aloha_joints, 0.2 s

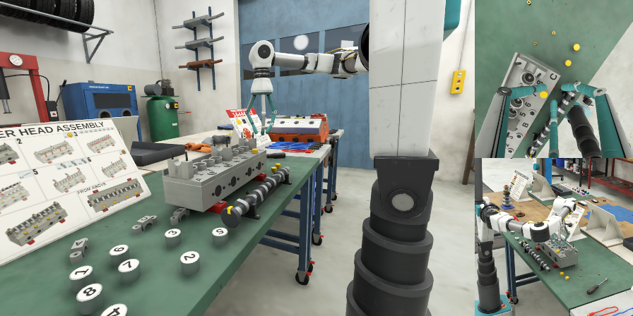R joints 102 69 -90 110 -85 96 39, 456 -293 970, 1 0 -100, -100 -4 -1, 35, tips 0 -24 199, 21 13 199, -21 12 199. Torso joints 313. Base. Camera 42 538 1083, 53 -82 -23, -84 -53 -4
[1.775, 1.197, -1.570, 1.917, -1.488, 1.668, 0.679, 0.20, 0.000, -0.024, 0.199, 0.021, 0.013, 0.199, -0.021, 0.012, 0.199, 0.313, 0.000, 0.000, 0.000]

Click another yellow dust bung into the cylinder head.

[1.753, 1.326, -1.597, 1.904, -1.518, 1.649, 0.558, 0.20, 0.000, -0.024, 0.199, 0.020, 0.012, 0.199, -0.021, 0.012, 0.199, 0.315, 0.000, 0.000, 0.000]
